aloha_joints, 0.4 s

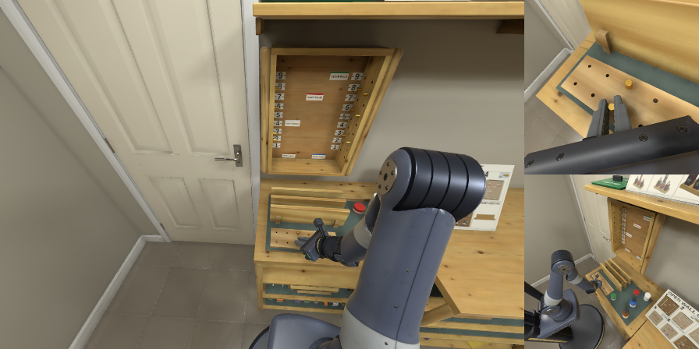R joints 1 39 125 -74 -38 -160, 413 125 893, 38 59 -71, 84 -54 1, 11. Torso joints 528. Base. Camera 23 176 1563, 73 20 -65, 26 -97 0
[0.026, 0.686, 2.189, -1.296, -0.670, -2.788, 0.10, 0.528, 0.000, 0.000, 0.000]

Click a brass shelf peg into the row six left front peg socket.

[0.045, 0.526, 2.180, -1.532, -0.685, -2.454, 0.00, 0.528, 0.000, 0.000, 0.000]
